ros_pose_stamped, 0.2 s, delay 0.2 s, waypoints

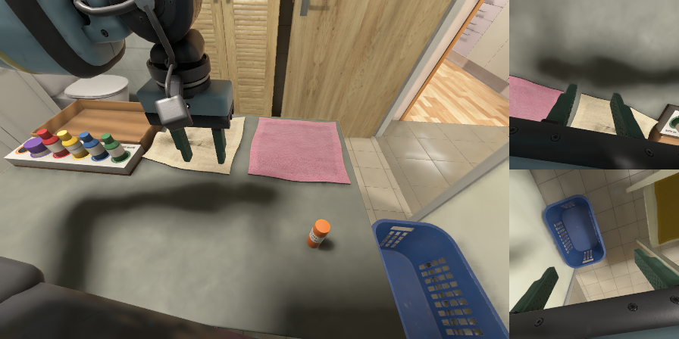R 420 -514 215, 0 0 -100, 0 100 0, 110. L 440 149 143, -1 0 -100, -12 99 0, 49. Base. Head 11 49. Camera 224 16 375, 65 13 -75, 20 -98 0
right_pose: {position: {x: 0.4199, y: -0.5140, z: 0.2154}, orientation: {x: 0.000, y: -1.000, z: 0.001, w: 0.000}}
right_gripper: {position: 0.1100}
left_pose: {position: {x: 0.4404, y: 0.1486, z: 0.1425}, orientation: {x: 0.061, y: -0.998, z: -0.001, w: 0.003}}
left_gripper: {position: 0.0492}
base: {forward: 0.0000, left: 0.0000, turn_left: 0.000}
head: {pan: 0.199, tilt: 0.852}

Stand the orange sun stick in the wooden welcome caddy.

right_pose: {position: {x: 0.4195, y: -0.5143, z: 0.2153}, orientation: {x: 0.000, y: -1.000, z: 0.000, w: 0.000}}
left_pose: {position: {x: 0.4190, y: 0.0524, z: 0.1325}, orientation: {x: 0.069, y: -0.998, z: 0.002, w: 0.004}}
base: {forward: 0.0002, left: -0.0004, turn_left: 0.000}
head: {pan: 0.197, tilt: 0.852}
